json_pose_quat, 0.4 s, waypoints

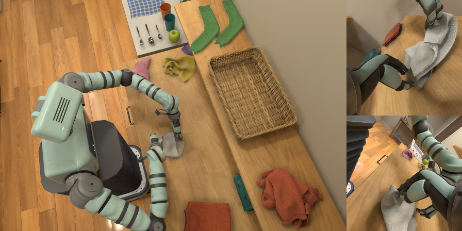R 356 -43 883, 1 9 -100, 17 98 9, 0, tips 15 29 105, 19 41 105, 5 38 105. L 485 -11 838, 0 -5 -100, -9 99 -5, 28, tips 13 -19 105, 18 -60 105, 4 -60 105. Base. Camera 390 -426 2130, 8 37 -93, 96 -28 -4
{"right": {"position": [0.356, -0.043, 0.883], "rotation": [0.003, 0.087, 0.995, 0.044], "gripper": 0.000, "thumb": [0.015, 0.029, 0.105], "index": [0.019, 0.041, 0.105], "middle": [0.005, 0.038, 0.105]}, "left": {"position": [0.485, -0.011, 0.838], "rotation": [0.000, -0.046, 0.999, -0.026], "gripper": 0.028, "thumb": [0.013, -0.019, 0.105], "index": [0.018, -0.060, 0.105], "middle": [0.004, -0.060, 0.105]}, "base": [0.000, 0.000, 0.000]}

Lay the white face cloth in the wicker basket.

{"right": {"rotation": [0.003, 0.086, 0.995, 0.044], "gripper": 0.001, "thumb": [0.015, 0.054, 0.093], "index": [0.015, 0.023, 0.096], "middle": [0.005, 0.032, 0.100]}, "left": {"position": [0.481, -0.010, 0.817]}}
